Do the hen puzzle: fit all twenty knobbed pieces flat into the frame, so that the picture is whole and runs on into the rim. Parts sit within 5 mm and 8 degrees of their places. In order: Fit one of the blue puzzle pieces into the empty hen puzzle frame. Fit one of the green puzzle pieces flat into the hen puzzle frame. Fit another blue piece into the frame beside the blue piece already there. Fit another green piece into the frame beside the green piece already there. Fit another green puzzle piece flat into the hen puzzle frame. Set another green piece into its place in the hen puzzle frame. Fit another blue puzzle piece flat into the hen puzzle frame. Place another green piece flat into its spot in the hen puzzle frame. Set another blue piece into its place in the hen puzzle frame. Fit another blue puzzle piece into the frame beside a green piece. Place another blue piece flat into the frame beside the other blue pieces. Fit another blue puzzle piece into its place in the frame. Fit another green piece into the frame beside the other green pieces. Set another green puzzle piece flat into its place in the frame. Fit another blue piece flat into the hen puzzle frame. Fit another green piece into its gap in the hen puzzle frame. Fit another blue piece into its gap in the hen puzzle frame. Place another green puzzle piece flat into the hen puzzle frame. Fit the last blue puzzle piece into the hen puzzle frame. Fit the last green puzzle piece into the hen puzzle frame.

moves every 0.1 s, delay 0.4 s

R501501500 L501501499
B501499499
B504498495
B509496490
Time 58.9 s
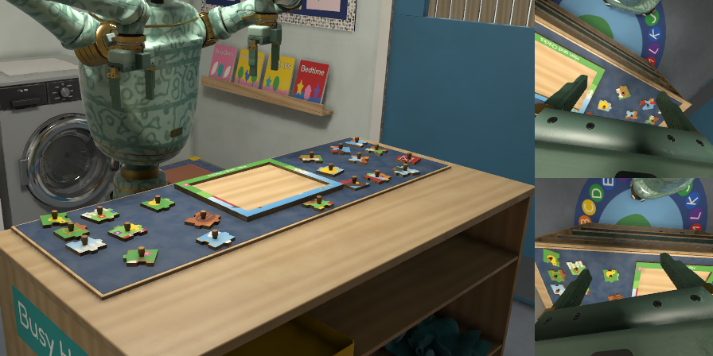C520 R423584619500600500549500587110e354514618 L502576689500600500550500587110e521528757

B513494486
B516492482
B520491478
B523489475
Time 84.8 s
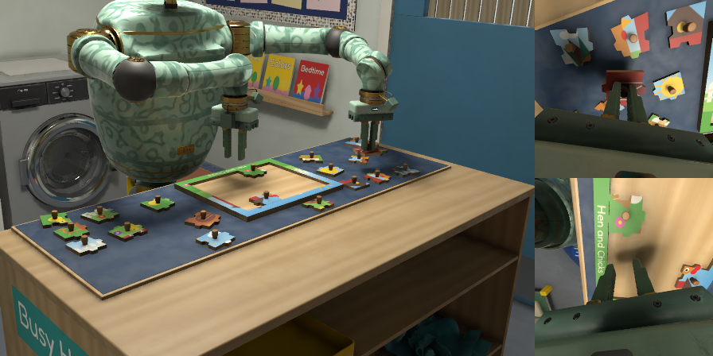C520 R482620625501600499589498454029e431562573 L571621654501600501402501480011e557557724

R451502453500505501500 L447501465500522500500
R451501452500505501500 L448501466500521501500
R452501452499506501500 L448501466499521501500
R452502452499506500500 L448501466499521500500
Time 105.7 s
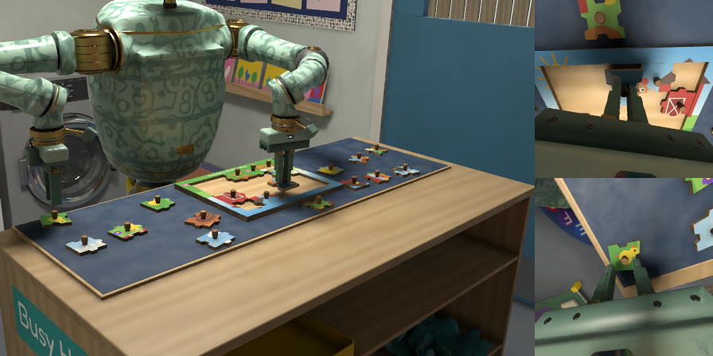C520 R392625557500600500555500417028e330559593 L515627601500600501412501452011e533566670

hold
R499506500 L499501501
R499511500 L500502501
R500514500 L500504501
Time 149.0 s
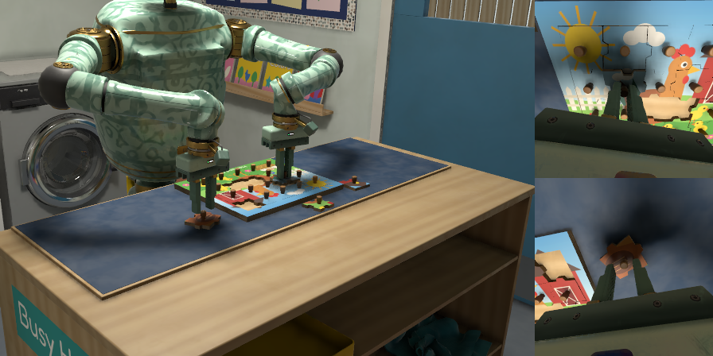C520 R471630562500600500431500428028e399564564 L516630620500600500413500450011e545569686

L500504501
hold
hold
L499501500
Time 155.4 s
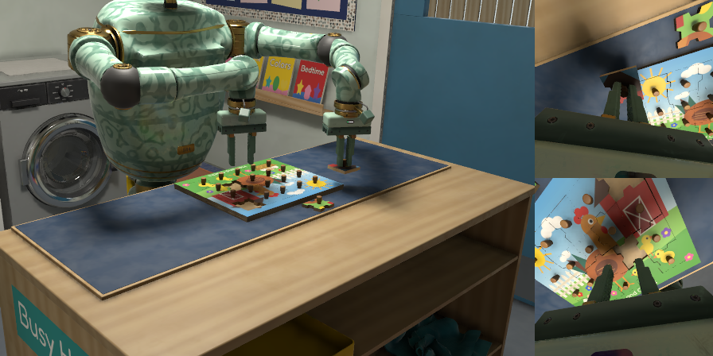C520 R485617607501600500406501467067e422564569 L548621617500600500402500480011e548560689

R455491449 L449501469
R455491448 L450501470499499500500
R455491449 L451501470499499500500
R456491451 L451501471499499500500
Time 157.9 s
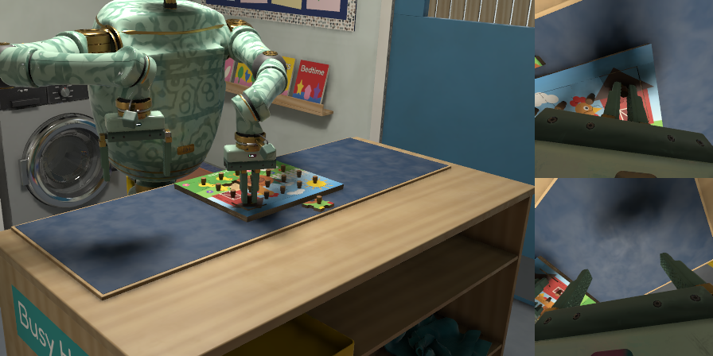C520 R439606549500600500406500467110e368555567 L495632581500600500403500476011e505568652

hold
hold
hold
hold
hold
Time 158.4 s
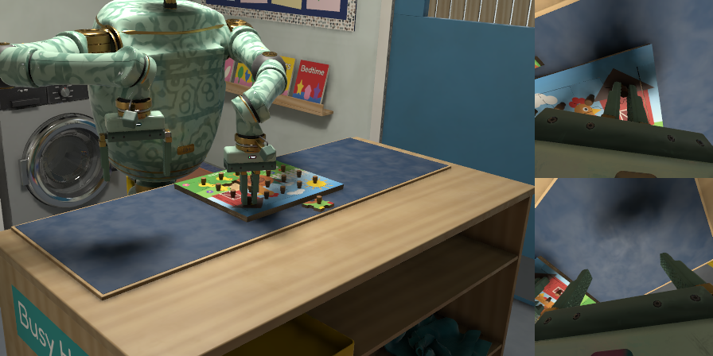C520 R439606549500600500406500467110e368555567 L495633581500600500403500476019e505568652

L500499500
L500494500
L500488501
L502483501500498500500
L506480502500496500500
L517481503500492499500
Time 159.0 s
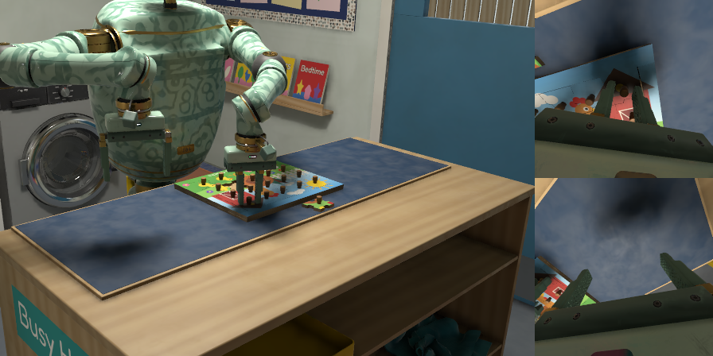C520 R439606549500600500406500467110e368555567 L495631581500600500403500476028e505567652

L529486505500487499500
L542493507499481500500e526500511
L552499509499477500500
L555502510499475499500
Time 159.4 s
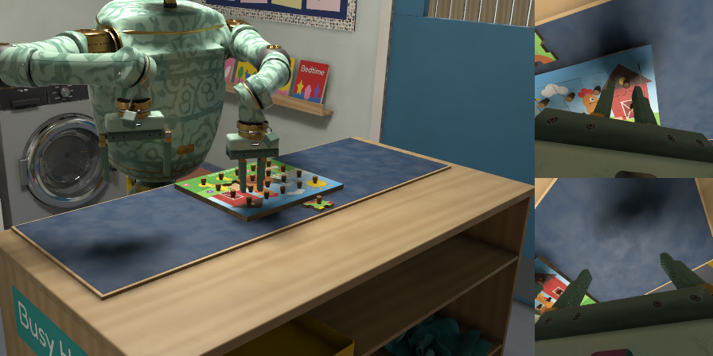C520 R438606549500600500406500467110e368555567 L499623582501600500405501470028e509562653

R500500500 L554502509499476499500
L546505508499480499500
L535508506499484499500
L522512504500490499500
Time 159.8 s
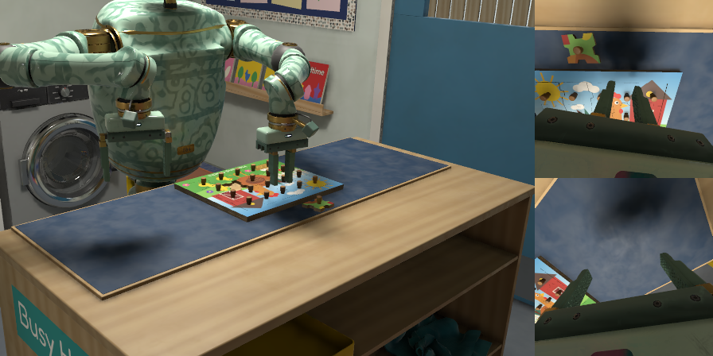C520 R439606549500600500406500467110e368555567 L516621586501600499417501445028e517562658

L511513502500495500500
L503512501
L500508500
L500504500
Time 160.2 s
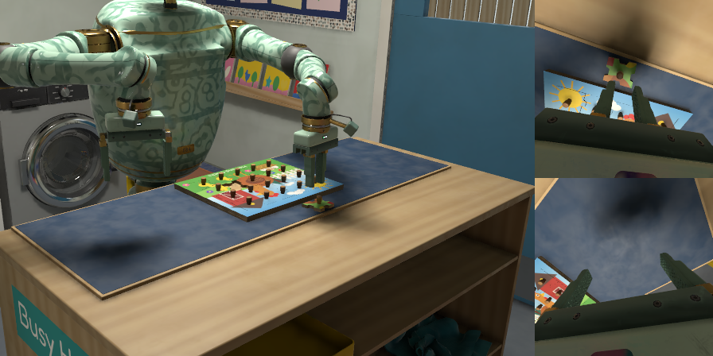C520 R439606549500600500406500467110e369555567 L535624589503600499436501423028e524564662

hold
hold
L500506501
L500512501
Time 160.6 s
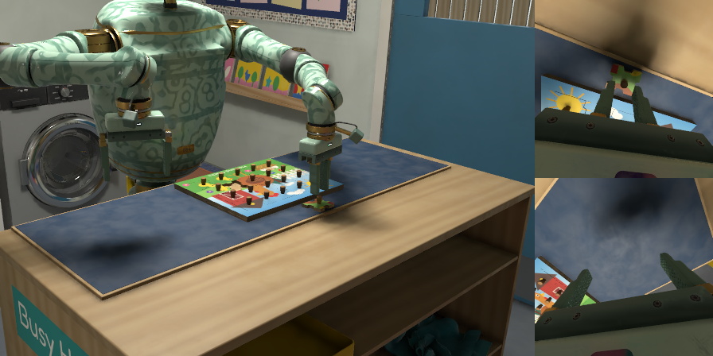C520 R439606549500600500406500467110e369555567 L536628589503600499437501422028e523566661

L500514500
L500513500
L500510500
L500507500
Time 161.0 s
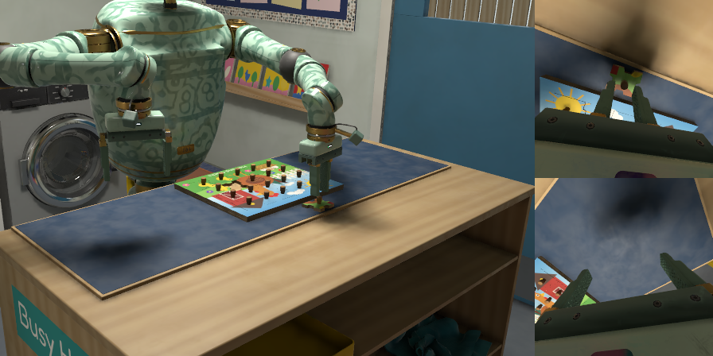C520 R439606549500600500406500467110e369554567 L536629590503600499437501422028e523566661

hold
hold
L500501501500500500471
hold
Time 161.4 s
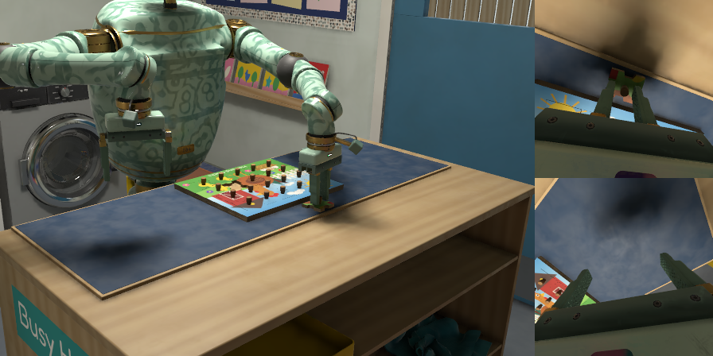C520 R439606549500600500406500467110e369555567 L536634589503600499437501422028e521569661

hold
hold
hold
hold
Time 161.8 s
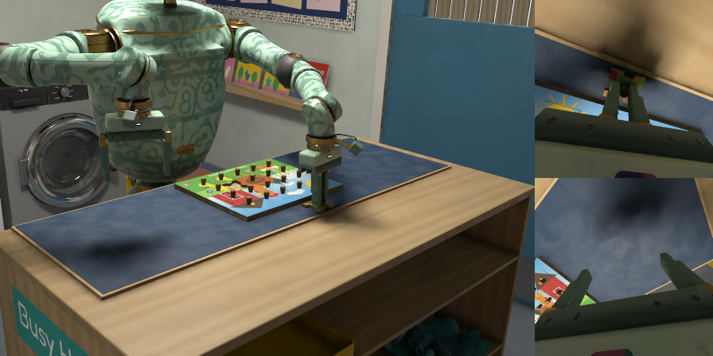C520 R439606549500600500406500467110e369555567 L536634589503600499437501422011e521569660

L500494500
L499486501
L497478502500501500500
L494474503500505500500
L487477507500512500500
L478483511500521500500
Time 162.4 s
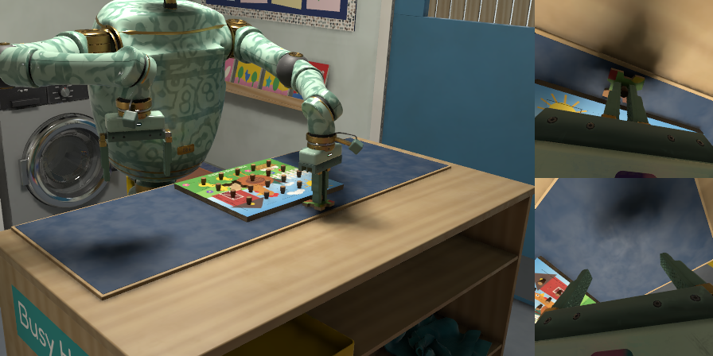C520 R439606549500600500406500467110e369555567 L536632589503600499437501422011e521569661

L469492516501530500500
L462498519501536500500
L457501520501540501500
L456501521501542501500e508501507
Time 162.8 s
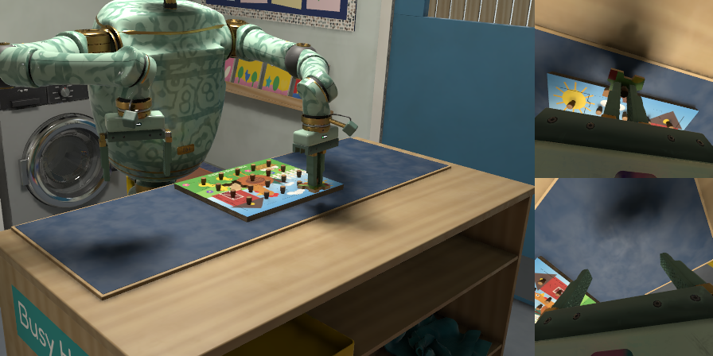C520 R439606549500600500406500467110e369554567 L532622591503600498428501431011e526563664

L456501522500542501500
L456502521500541501500
L457502521501541500500
L458503520501539500500
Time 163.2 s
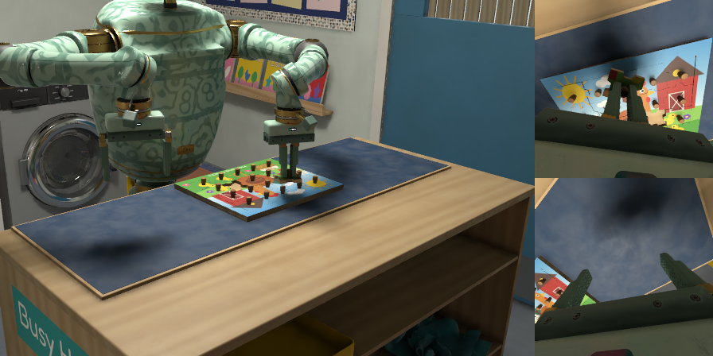C520 R439606549500600500406500467110e369555567 L515621598502600497402501479011e533561669

L465507517500533501500
R500501501 L473512513500526501500
L483516508501516501500
L491517504500507500500
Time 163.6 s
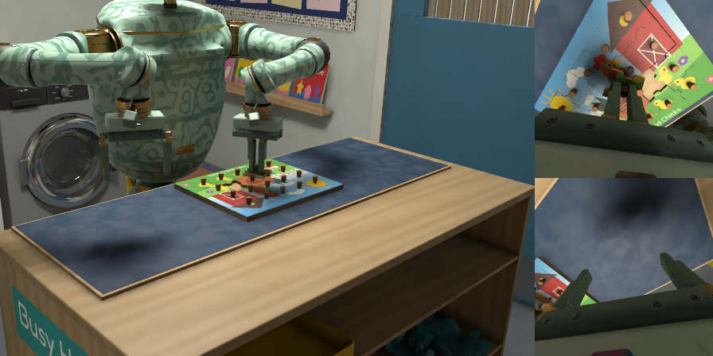C520 R439606549500600500406500467110e369555567 L494621607500600497411501545011e534559669

L497514502500503500500
L500511501500501500500
L500506500
hold
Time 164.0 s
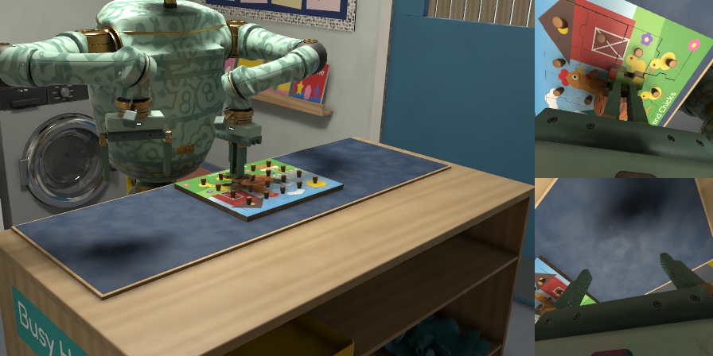C520 R439606549500600500406500467110e369555567 L486627611498600498426500567011e532562668

hold
hold
L500502501
L500503501
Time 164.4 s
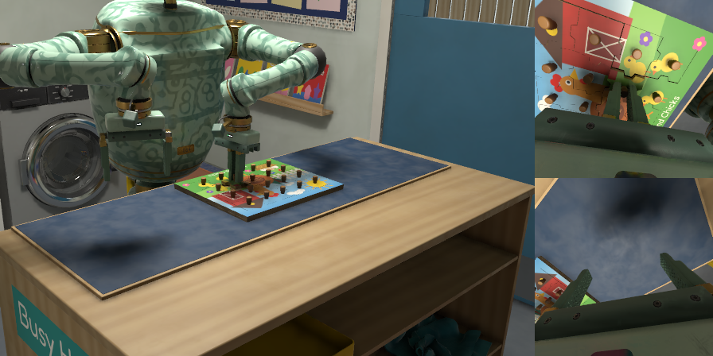C520 R439606549500600500406500467110e369555567 L486630611498600498427500568011e532564668

L500504501
L500505500
L500506500
L500506501
L500505501
L500504501
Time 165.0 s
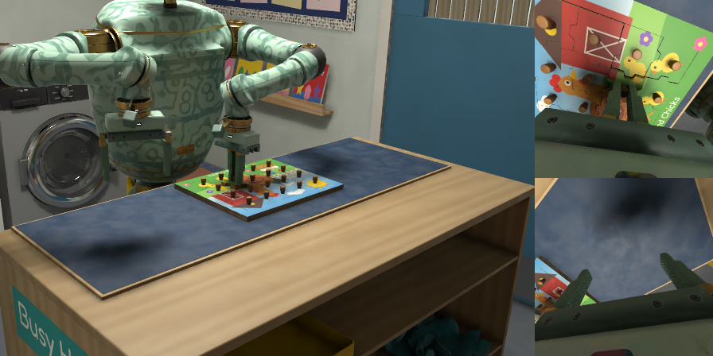C520 R439606549500600500406500467110e369555567 L486630611498600498427500568011e532564668

hold
hold
L500502500500500500517
hold
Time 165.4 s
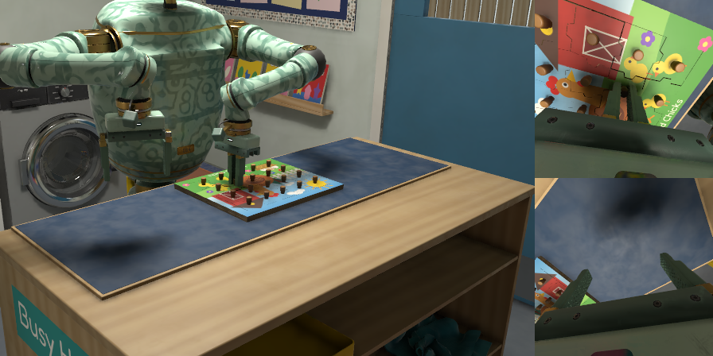C520 R439606549500600500406500467110e369555567 L486632611498600498427500568011e532565668

L499501501
hold
hold
L500500500
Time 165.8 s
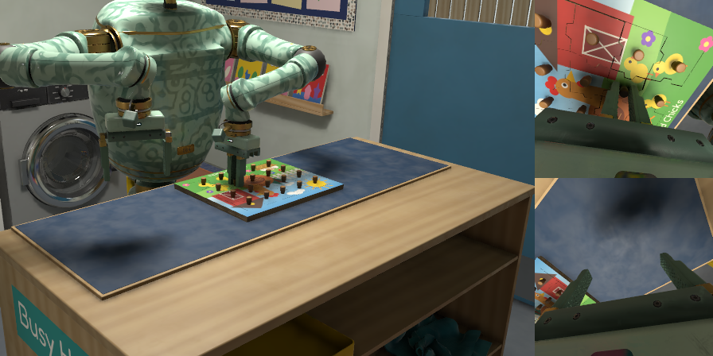C520 R439606549500600500406500467110e369555567 L486633611498600498427500568028e531566668

L500498500
L500494500
L500489501
L501480500500499500500
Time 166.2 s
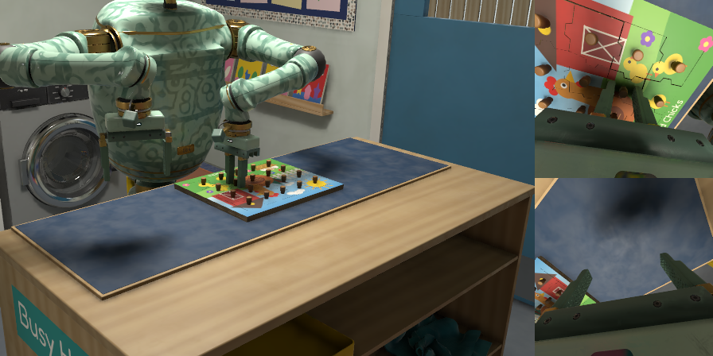C520 R439606549500600500406500467110e369555567 L486633611498600498427500568028e531565668

L503472498
L507466494500498500500
L513461490501496499540
L519456485501494499540
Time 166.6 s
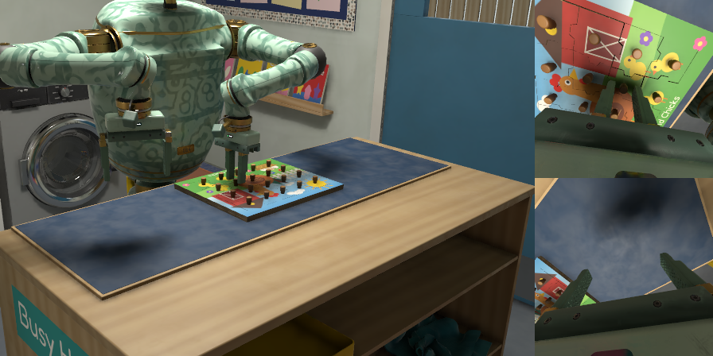C520 R439606549500600500406500467110e369555567 L486627611498600498426500567028e532562668

L523453481501493500540e495473499
L525451480501492500540e492473498
L525453481501492499531
L521460484500494499500
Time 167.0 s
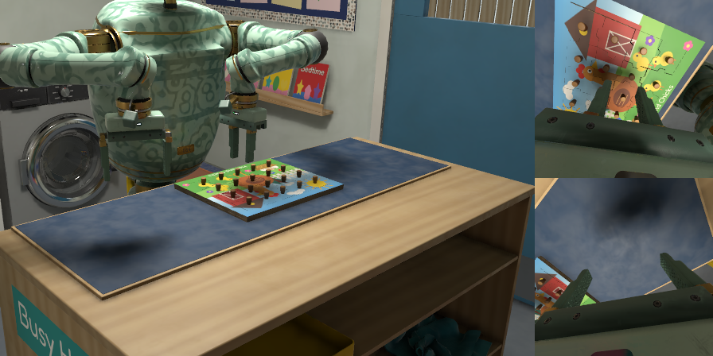C520 R439606549500600500406500467110e369555567 L492610607499600498423500563068e532551668

L515470487500496499500
L510482492500497499500
L505491496
hold
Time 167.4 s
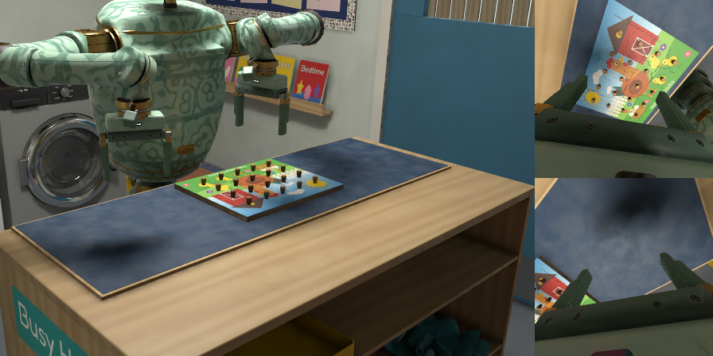C520 R439606549500600500406500467110e369555567 L503590599499600500416500555110e528539667

hold
hold
L500501501
hold
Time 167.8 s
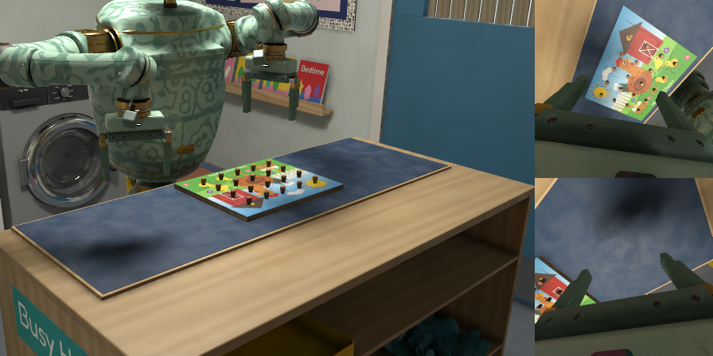C520 R439606549500600500406500467110e369555567 L505584596500600500415500552110e525536666

hold
hold
hold
hold
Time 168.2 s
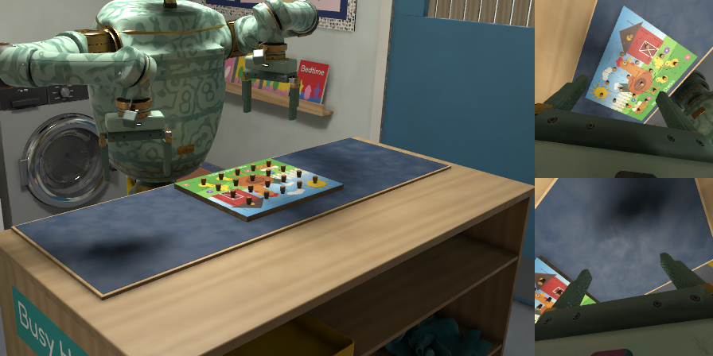C520 R439606549500600500406500467110e369555567 L506585597500600500415500552110e525536666

hold
hold
hold
hold
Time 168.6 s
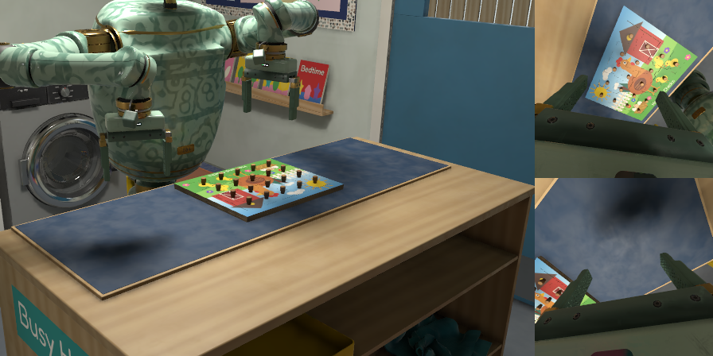C520 R439606549500600500406500467110e369555567 L505585597500600500415500552110e525536666

done
